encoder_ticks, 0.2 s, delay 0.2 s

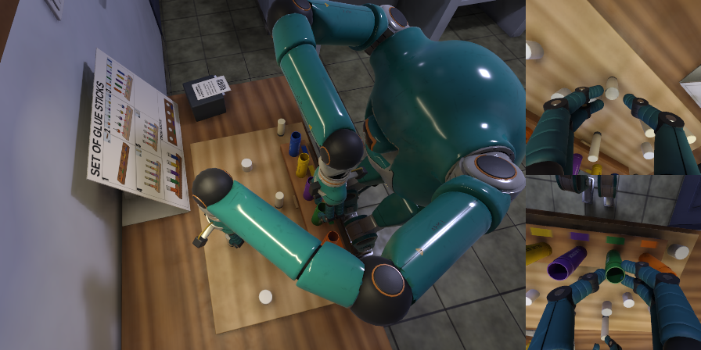R joints 143 22 -88 95 114 -74 -1, 353 149 122, 0 3 -100, -17 98 3, 18, tips 0 -18 145, 12 19 146, -12 17 146. L joints 119 56 -81 82 -80 88 2, 588 152 95, 1 0 -100, 64 -77 0, 27, tips 0 23 145, 12 -21 146, -12 -21 146. Torso joints 375. Base. Camera 545 392 780, -9 -48 -87, -98 22 -1
3672,2295,1045,3126,3347,1202,2037,18,0,-18,145,12,19,146,-12,17,146,3398,2688,1126,2983,1133,3054,2070,27,0,23,145,12,-21,146,-12,-21,146,375,0,0,2048

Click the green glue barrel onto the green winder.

3673,2294,1045,3124,3348,1200,2037,27,0,-21,145,12,24,146,-12,22,146,3383,2683,1121,2984,1123,3038,2071,16,0,17,145,12,-17,146,-12,-16,146,375,0,0,2048
